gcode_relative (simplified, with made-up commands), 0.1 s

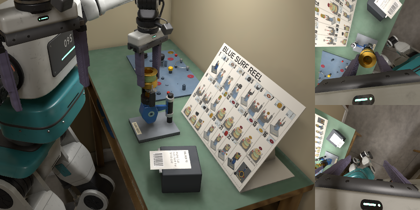R 243 -278 405, 0 0 -100, -63 -78 0, 128. L 336 144 207, 0 0 -100, -50 -87 0, 59. Base. Camera 552 -786 757, -16 81 -56, 98 20 1

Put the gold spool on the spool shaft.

T2 G91 G1 X0.0 Y0.0 Z-2.4 A0.0 B0.0 C0.0 S49.3
